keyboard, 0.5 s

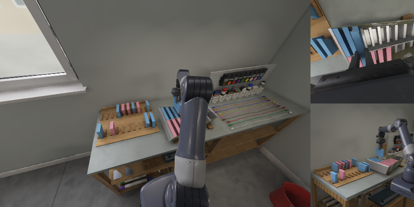R 181 525 634, 0 100 0, 96 0 27, 18. Base. Camera 760, 0 65 76, 100 0 0

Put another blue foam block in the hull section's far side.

> d67 f19 w17 x2
